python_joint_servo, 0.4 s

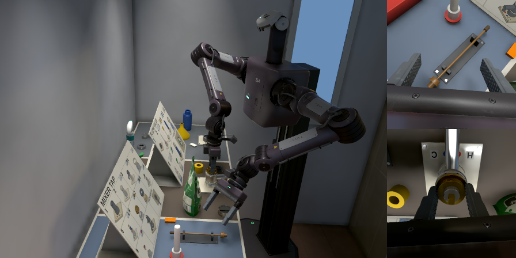R joints 113 -15 -124 98 -48 16 -146, 347 100 103, 0 0 -100, 20 98 0, 40. L joints 23 95 -63 126 -11 -46 -66, 445 416 108, 66 26 -70, 37 -93 0, 90. Torso joints 759. Base. Camera 814 1282 860, -27 -87 -41, -96 28 4
right.servo_j([1.964, -0.255, -2.159, 1.715, -0.842, 0.286, -2.551])
right.gripper.move(0.040)
left.servo_j([0.404, 1.666, -1.092, 2.195, -0.191, -0.796, -1.149])
left.gripper.move(0.090)
torso.move(0.759)
base.move(0.000, 0.000, 0.000)

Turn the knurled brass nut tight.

right.servo_j([1.851, -0.190, -2.066, 1.690, -0.992, 0.216, -1.930])
right.gripper.move(0.035)
left.servo_j([0.404, 1.666, -1.093, 2.195, -0.190, -0.796, -1.150])
